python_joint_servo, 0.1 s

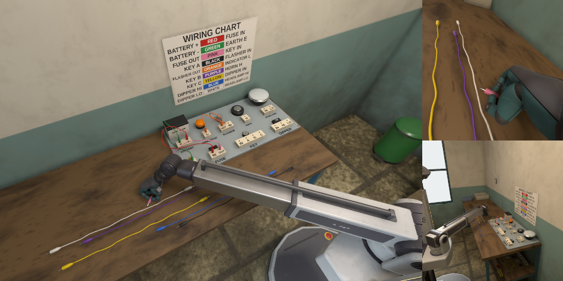R joints -49 91 305 19 -59 0, 561 719 -5, -30 14 -94, 62 78 -8, 0, tips 18 37 103, 19 57 103, 7 32 73, -8 28 66, -17 31 57. Torso joints 479. Base. Camera 93 609 841, 61 -23 -76, -39 -92 -3
arm.servo_j([-0.857, 1.583, 0.305, 0.334, -1.025, -0.005])
arm.gripper.move(0.000)
arm.move_thumb(0.018, 0.037, 0.103)
arm.move_index(0.019, 0.057, 0.103)
arm.move_middle(0.007, 0.032, 0.073)
arm.move_ring(-0.008, 0.028, 0.066)
arm.move_little(-0.017, 0.031, 0.057)
torso.move(0.479)
base.move(0.000, 0.000, 0.000)

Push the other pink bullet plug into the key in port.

arm.servo_j([-0.856, 1.590, 0.305, 0.334, -1.035, -0.007])
arm.move_thumb(0.018, 0.045, 0.099)
arm.move_index(0.021, 0.048, 0.098)
arm.move_middle(0.007, 0.033, 0.071)
arm.move_ring(-0.008, 0.028, 0.064)
